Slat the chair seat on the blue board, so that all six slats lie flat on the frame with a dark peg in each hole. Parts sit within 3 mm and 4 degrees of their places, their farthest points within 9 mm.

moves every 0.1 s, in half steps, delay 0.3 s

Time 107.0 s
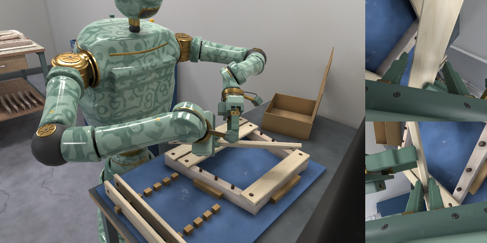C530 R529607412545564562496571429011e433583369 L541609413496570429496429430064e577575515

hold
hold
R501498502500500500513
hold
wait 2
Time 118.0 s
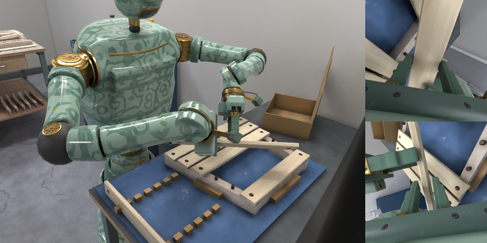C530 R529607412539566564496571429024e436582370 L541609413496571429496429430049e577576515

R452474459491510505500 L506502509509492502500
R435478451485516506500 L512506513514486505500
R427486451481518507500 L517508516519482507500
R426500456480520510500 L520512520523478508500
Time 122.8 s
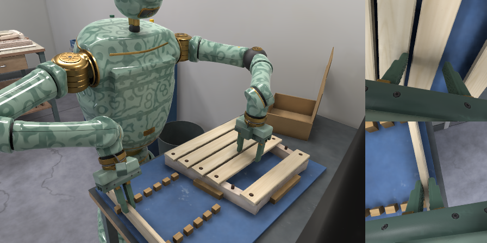C530 R468639376526592472426501433011e385576374 L561635432500600500567500425064e574571503

R505440505502498499500 L496464499491508496500
R513438509503496497500 L493464498486514495500
R527446516507492494500 L490464494482518494500e508496523
R544460526514486492500 L490466492480520493500
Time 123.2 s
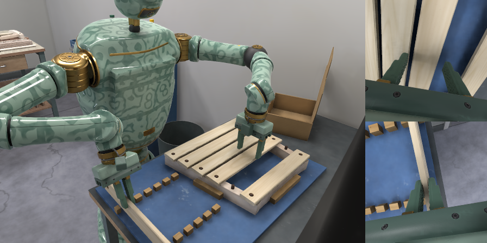C530 R469633376526592472426501433011e384574374 L560631432501600499565499424064e574569503

R556472533518480491500 L490470492480520493500
R564480537520478490500 L490470492480520493500
R569482540522478488500e543500484 L488468493477520492500
R569484542523476486500 L488468493477520492500
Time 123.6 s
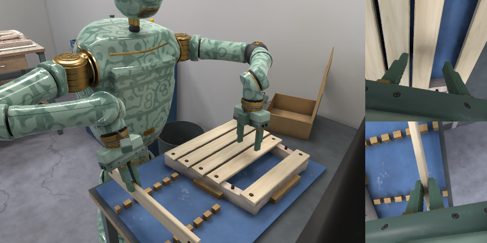C530 R476621380532593483432510427011e389571372 L558622431504599483553484417064e576567510

R569482542524476488500 L488468493480522493500
R567482540524478488500 L486470493480522493500
R567482540524478488500 L486470493478520494500
R567482540523476486500 L486468493478520494500
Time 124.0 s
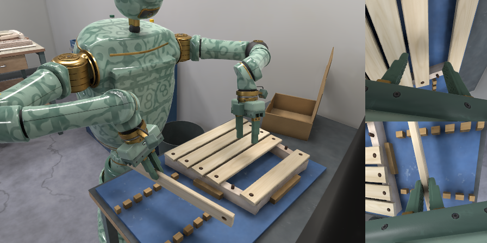C530 R491618389540591505448528419011e400572368 L556615429507594466538466414064e578567515

R567482540523476486500 L488468493480522493500
R565484541522478488500 L486468493480522493500
R565482541522478488500 L486468493478520494500
R565480541524478488500 L486466493478520494500
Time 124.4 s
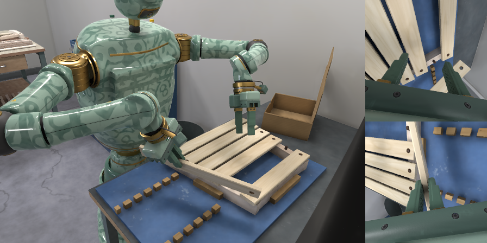C530 R506614398545584529466547418011e412576367 L553609427505587450522450416064e579568521

R560480538522478488500 L486468495480520493500
R552484534518480489500 L488472495481518493500
R542486526514486492500 L489478497486514495500
R526490518511492495500 L491486498491510498500
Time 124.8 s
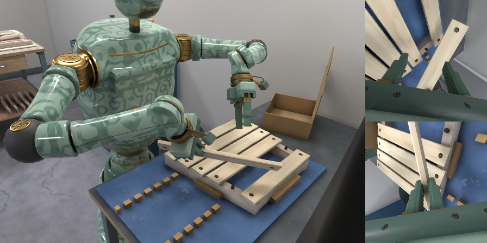C530 R521610407544573552485563424011e427581368 L550601425500577436505436423064e579569526

R513496509505496497500 L496492499494506500500
R503498503501498498500
L498498501
R498498501
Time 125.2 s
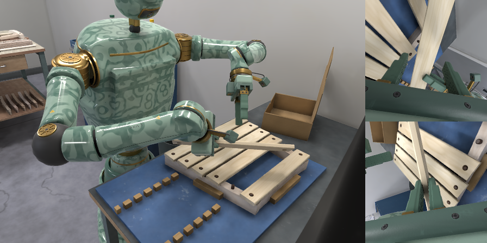C530 R528607412542565563496571429011e434583370 L548598425496571430496430429064e579570529

hold
L498502499
L492508494
L485516483
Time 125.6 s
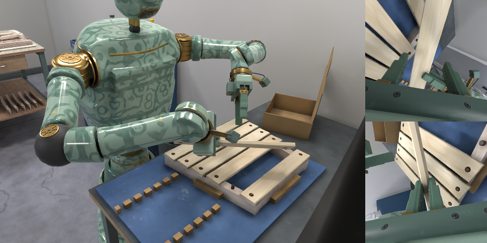C530 R529607412542565563497571429011e434583370 L548597425496570429496429430064e579570529

L478528473
L475534467
L475534467
L480530472
